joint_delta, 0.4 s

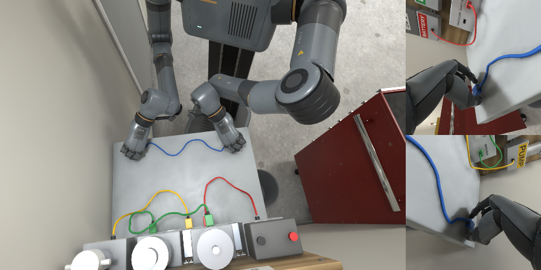R joints -9 14 -29 114 -36 -66 13, 505 -219 18, 23 -53 -82, 97 22 12, 19, tips 16 22 123, 26 71 125, 6 44 75, -13 40 67. L joints 96 25 -123 128 74 -100 147, 354 141 19, -22 54 -81, -84 -53 -12, 18, tips 17 -22 124, 26 -70 125, 6 -44 75, -13 -40 67. Torso joints 725. Base. Camera 656 113 792, -35 -12 -93, -32 95 -1

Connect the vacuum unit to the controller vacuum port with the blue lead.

R500500500500501501500492t501505500i499494500m500500500r500500500 L500500500500499501500493t500495500i499505500m500500500r500500500 B500500500
